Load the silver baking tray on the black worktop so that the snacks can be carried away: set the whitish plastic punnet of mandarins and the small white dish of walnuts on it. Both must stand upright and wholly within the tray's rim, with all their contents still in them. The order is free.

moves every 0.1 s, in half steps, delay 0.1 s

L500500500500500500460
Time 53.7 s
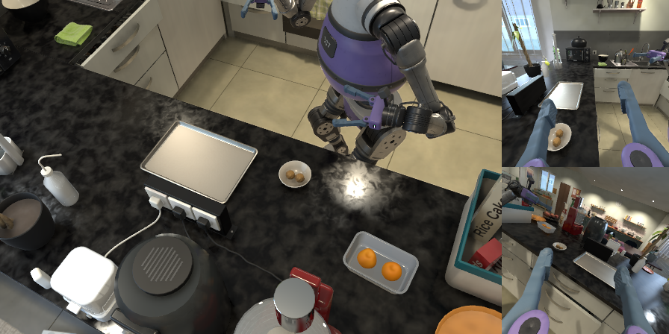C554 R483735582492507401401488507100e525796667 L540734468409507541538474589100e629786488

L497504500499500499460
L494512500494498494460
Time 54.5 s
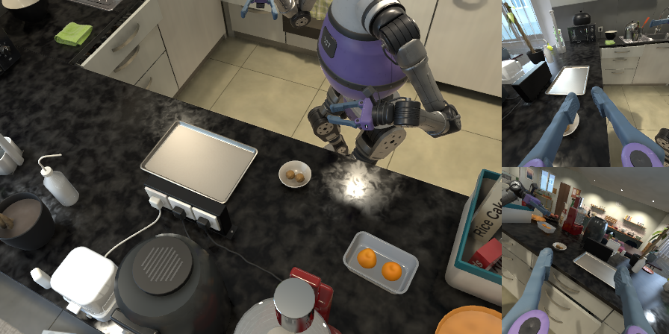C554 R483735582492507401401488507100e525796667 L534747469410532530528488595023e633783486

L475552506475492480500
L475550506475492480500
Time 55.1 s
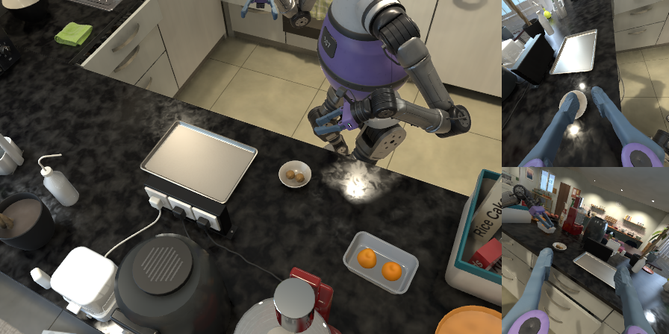C554 R483735582492507401401488507100e525796667 L526763471418556511520511597023e636778481

L476550504473492479500
L475548503473492479500
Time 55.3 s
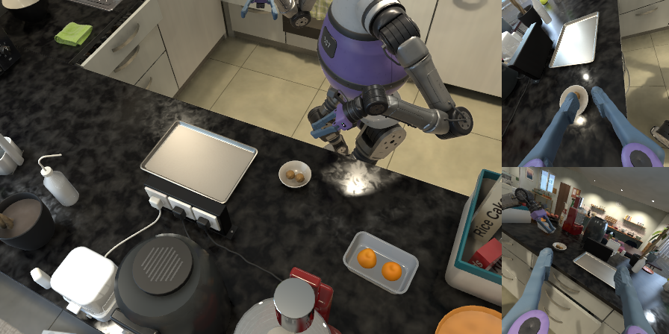C554 R483735582492507401401488507100e525796667 L522770472424565500518521596023e634773474

L475548503475492480500
L476548504475492480500
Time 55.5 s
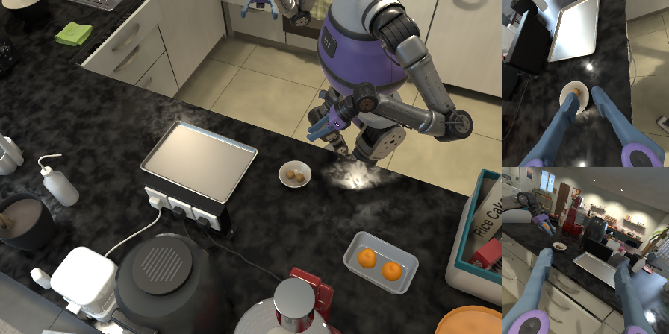C554 R483735582492507401401488507100e525796667 L519776472430570491517529594023e630771469

L476550501473492479500
L477550497473492479500
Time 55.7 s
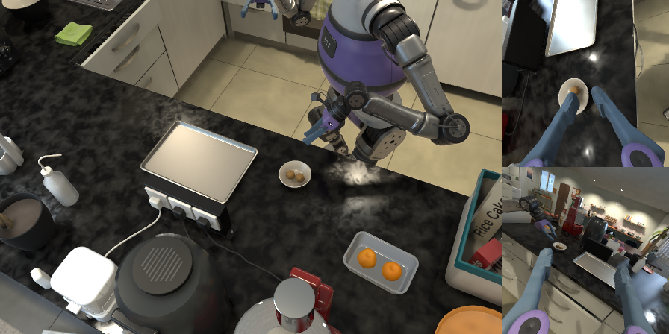C554 R483735582492507401401488507100e525796667 L517781473436574481517538591023e624768463

L482546490475492480500
L484540487479494482500
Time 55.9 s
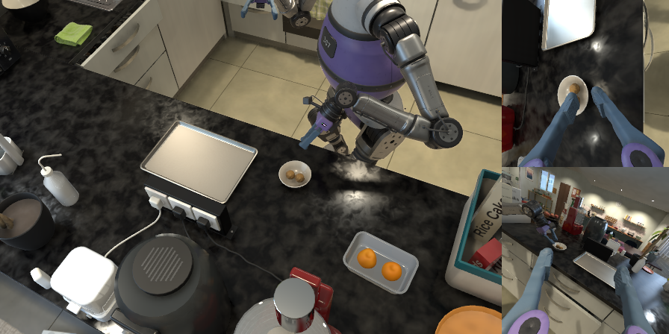C554 R483735582492507401401488507100e525796667 L515785472441576474517544588023e621768461

L489532489483496486500
L494522492489498492500
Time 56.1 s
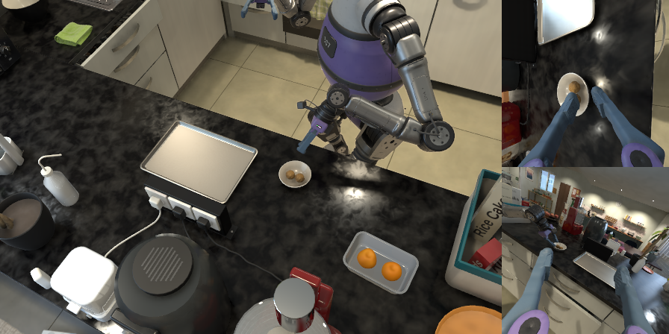C554 R483735582492507401401488507100e525796667 L513789470447578466518549585023e615768459

L497512494494498494500
hold
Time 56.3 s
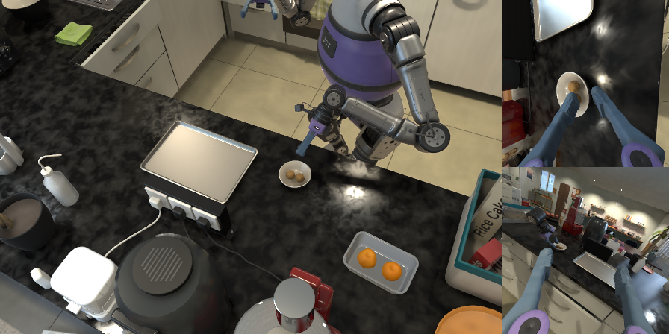C554 R483735582492507401401488507100e525796667 L513792469450578463519552583023e611769459

hold
hold
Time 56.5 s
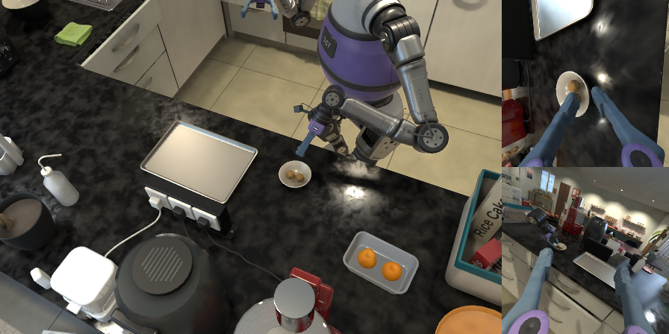C554 R483735582492507401401488507100e525796667 L512792469450578462519552583023e611769459

L496514493
L492526483
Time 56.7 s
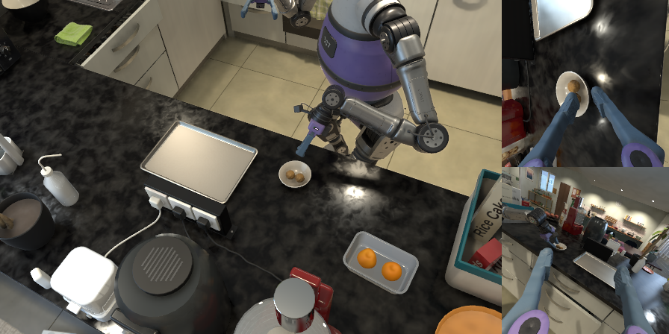C554 R483735583492507401401488507100e525796667 L512793469450578462519552583023e611770459

L489536477500502500500
L486540477
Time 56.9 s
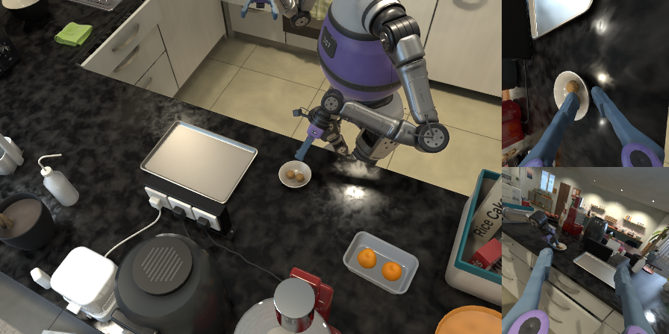C554 R483735582492507401401488507100e525796667 L511795467450578463519552583023e612770459

L489534480
L492524486
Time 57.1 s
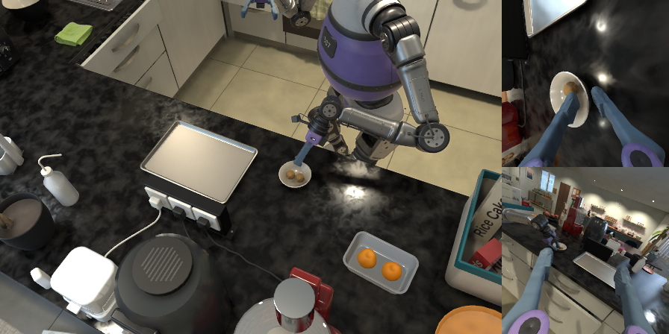C554 R483735582492507401401488507100e525796667 L509801464450578463520552583023e613770460

L496514493
hold
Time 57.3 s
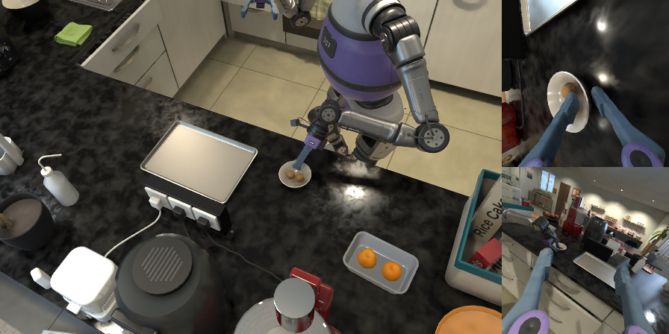C554 R483735582492507401401488507100e525796667 L509802463449578463520552583023e613771460

hold
L501498501500500500478
